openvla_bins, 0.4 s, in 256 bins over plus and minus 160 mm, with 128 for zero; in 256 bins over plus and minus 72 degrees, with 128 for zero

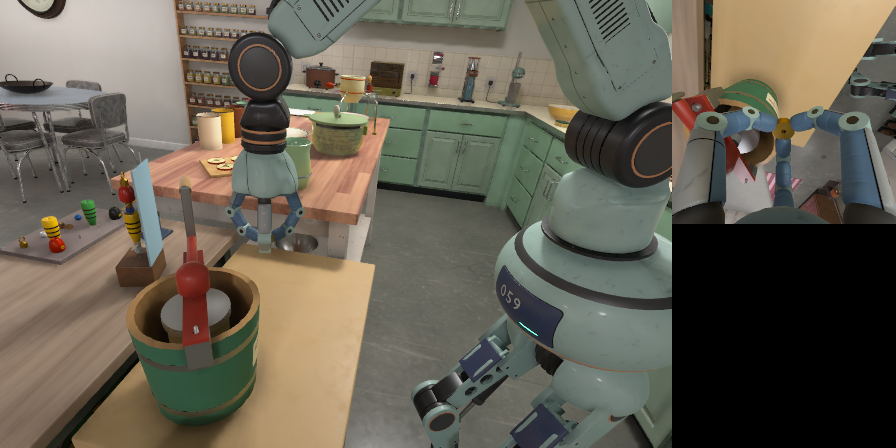R -108 30 546, -7 89 45, 93 22 -29, 17, tips 0 -17 131, 14 8 132, -14 7 131. Base. Camera 1189, 7 -89 -45

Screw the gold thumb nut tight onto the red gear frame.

108 148 45 131 96 112 4 128 128 128 128 128 128 128 128 128 128 128 128
